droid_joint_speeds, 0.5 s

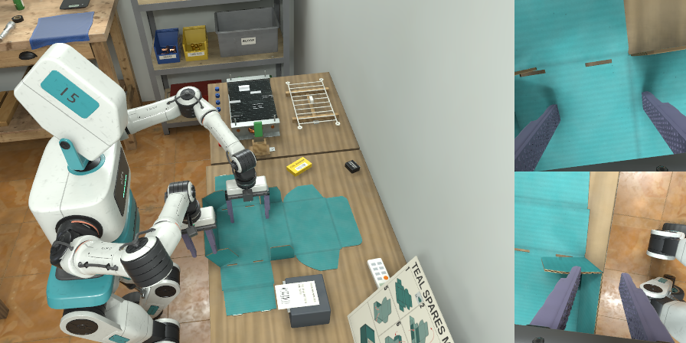R joints 125 35 -116 128 -76 69 -4, 348 -124 96, 10 0 -99, -99 2 -10, 52. L joints 97 16 -107 81 -80 77 -27, 501 58 15, 0 0 -100, 100 0 0, 110. Torso joints 280. Base. Camera 468 -977 1212, 5 72 -69, 99 -12 -5

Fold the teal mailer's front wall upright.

[0.07, -0.11, -0.19, 0.26, -0.85, -0.13, 0.62, 0.59, 0.00, 0.00, 0.00, 0.01, 0.00, 0.00, 0.00, 0.14, 0.000, 0.000, 0.000, 0.000]
